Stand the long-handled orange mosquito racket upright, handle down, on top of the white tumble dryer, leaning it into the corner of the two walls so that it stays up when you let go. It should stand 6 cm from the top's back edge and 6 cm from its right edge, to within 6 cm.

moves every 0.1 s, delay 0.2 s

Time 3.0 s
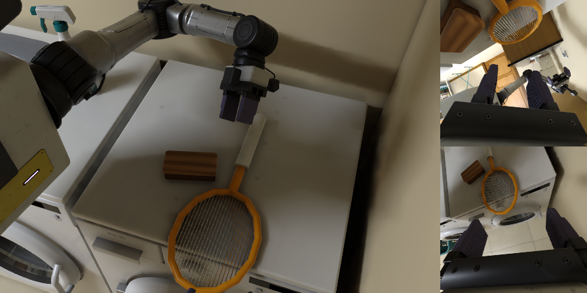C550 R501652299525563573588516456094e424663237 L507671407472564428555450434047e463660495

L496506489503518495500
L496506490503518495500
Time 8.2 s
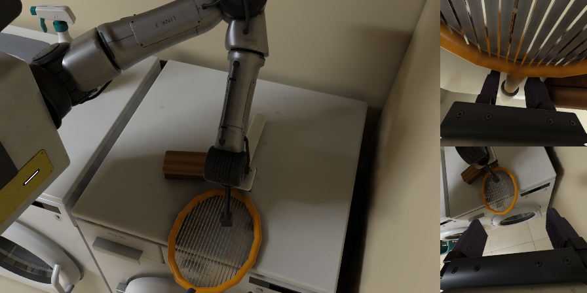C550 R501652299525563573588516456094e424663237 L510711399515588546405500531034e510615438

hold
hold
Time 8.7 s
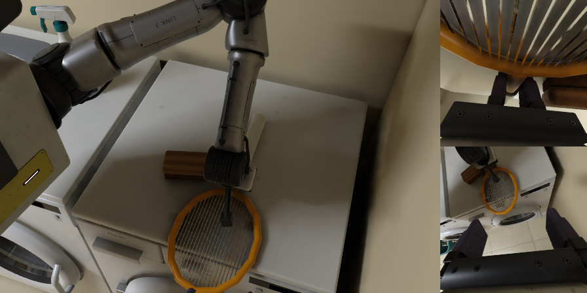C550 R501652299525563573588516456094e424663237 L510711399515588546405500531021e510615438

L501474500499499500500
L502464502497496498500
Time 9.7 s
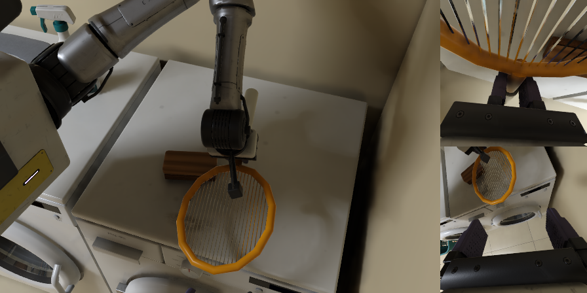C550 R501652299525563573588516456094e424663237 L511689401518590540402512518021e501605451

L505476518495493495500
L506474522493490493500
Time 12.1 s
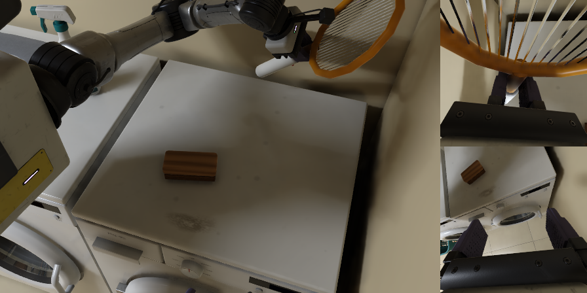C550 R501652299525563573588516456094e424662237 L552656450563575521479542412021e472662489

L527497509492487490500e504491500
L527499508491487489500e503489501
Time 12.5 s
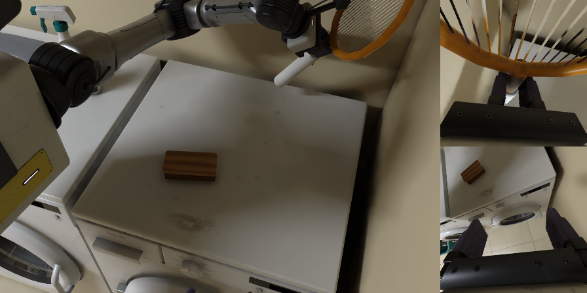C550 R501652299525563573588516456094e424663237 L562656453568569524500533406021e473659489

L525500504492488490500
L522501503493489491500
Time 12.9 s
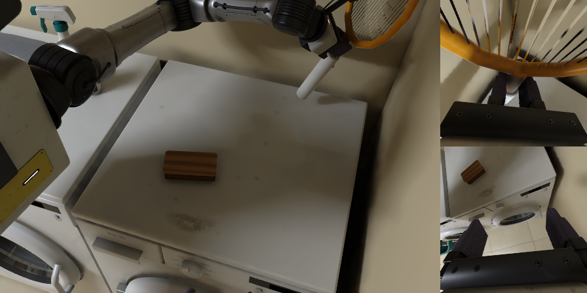C550 R501652299525563573588516456094e424663237 L573657456573562529521520404021e476649489

L519501504493488491500
L522503500492489491500
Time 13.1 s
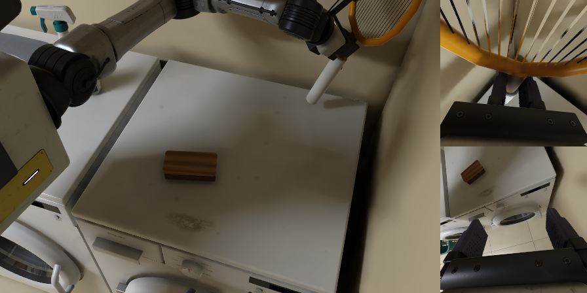C550 R501652299525563573588516456094e424663237 L576657457574559533531514406021e476634489

L522504500493491492500
L521506500495494495500
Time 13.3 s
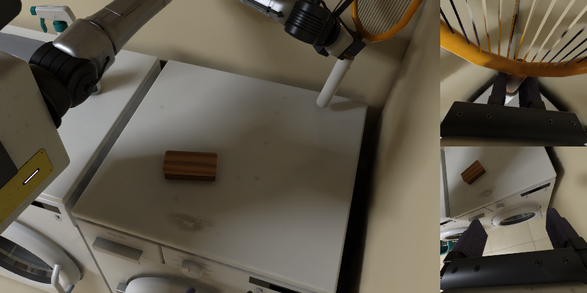C550 R501652299525563573588516456094e424663237 L581658457575556536539506408021e479625486

L518510503497497500500
L513511504498499503500
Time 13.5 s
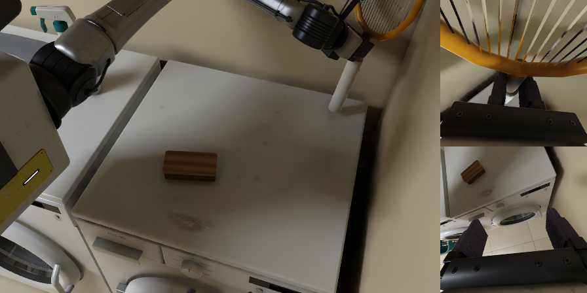C550 R501652299525563573588516456094e424663237 L586660458575555537544500410021e482621482

L509509503499500503500
L505505502499500502500
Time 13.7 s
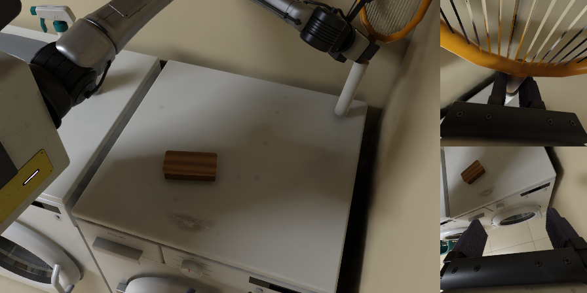C550 R501652299525563573588516456094e424663237 L589662459573557537545500411021e484619480

hold
hold
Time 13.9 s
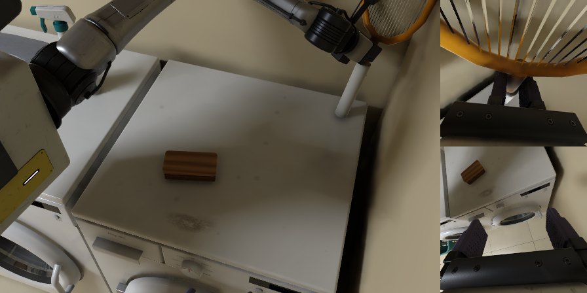C550 R501652299525563573588516456094e424663237 L590664459573558537545500411021e485618479

L501501501500500501518
hold
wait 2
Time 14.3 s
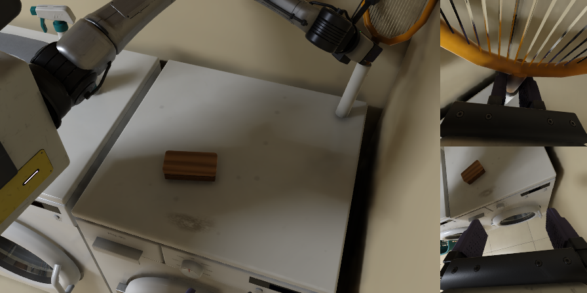C550 R501652299525563573588516456094e424663237 L590664459573558537545500411021e485618478

hold
hold
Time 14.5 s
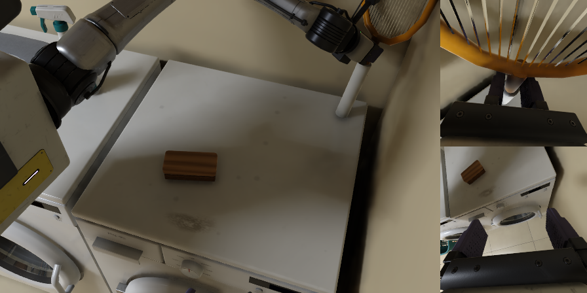C550 R501652299525563573588516456094e424663237 L590664459572558537545500411035e486618478

L498500499500500500517
L492494496
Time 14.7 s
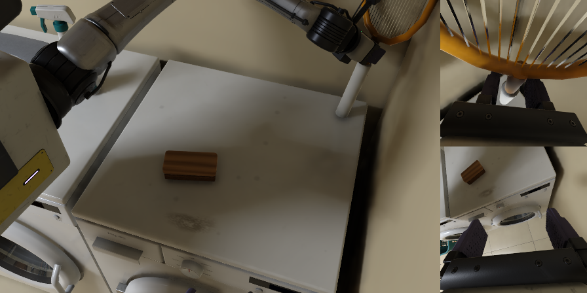C550 R501652299525563573588516456094e424663237 L590664459572559537545500411039e486618478

L483487492500500500522
L473478487
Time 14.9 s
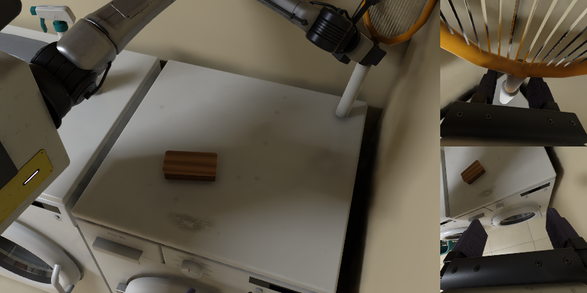C550 R501652299525563573588516456094e424663237 L589663459572558537545500411056e485619479

L466473483500500500519
L464471482
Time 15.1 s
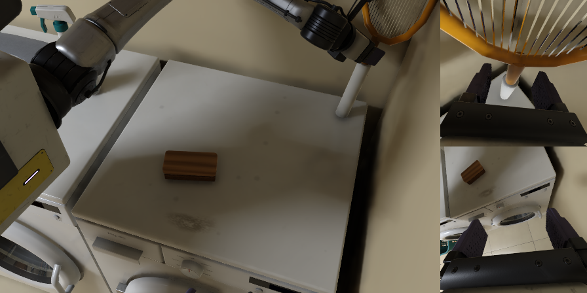C550 R501652299525563573588516456094e424663237 L583658456572558537545500411070e481620482

L465472483500500500515
L470476485
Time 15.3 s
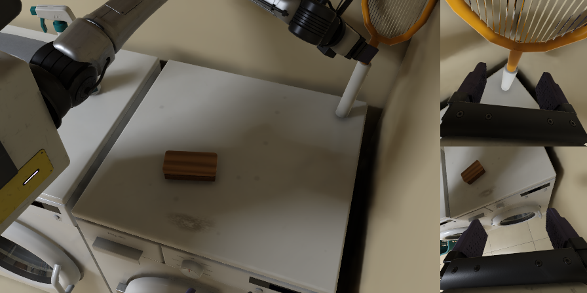C550 R501652299525563573588516456094e424663237 L575652452573558536545500411084e478623486

L475480488
L485489493
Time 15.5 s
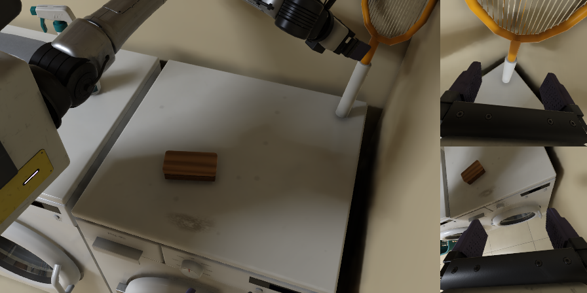C550 R501652299525563573588516456094e424663237 L568646448573558536545500411094e476626488

L495496498
hold
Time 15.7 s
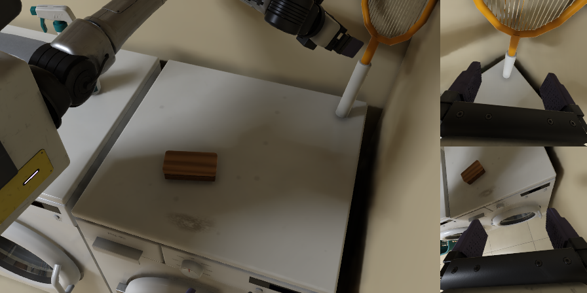C550 R501652299525563573588516456094e424663237 L565643446573558536545500411094e475627488

hold
hold
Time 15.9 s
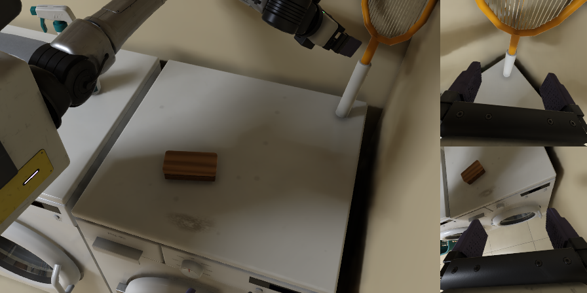C550 R501652299525563573588516456094e424663237 L565643447573558536545500411094e475627488

hold
hold
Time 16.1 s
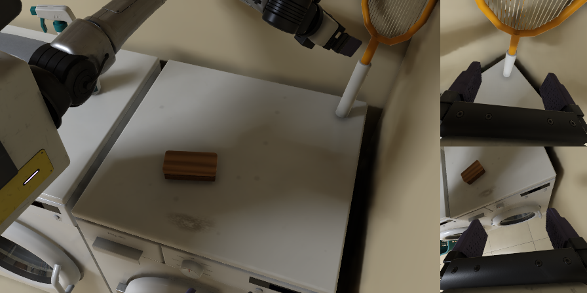C550 R501652299525563573588516456094e424663237 L565643447573558536545500411094e475627488

hold
hold
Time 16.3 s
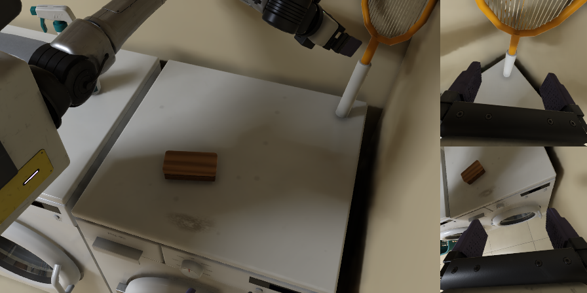C550 R501652299525563573588516456094e424663237 L565643447573558536545500411094e475627488

hold
hold
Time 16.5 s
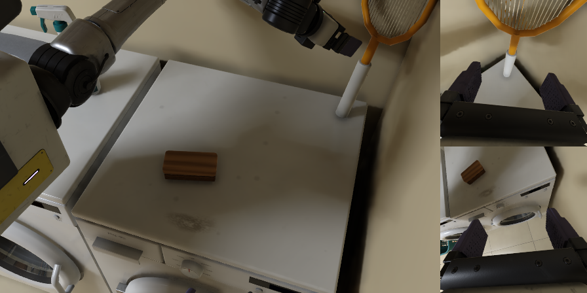C550 R501652299525563573588516456094e424663237 L565643447573558536545500411094e475627488

done
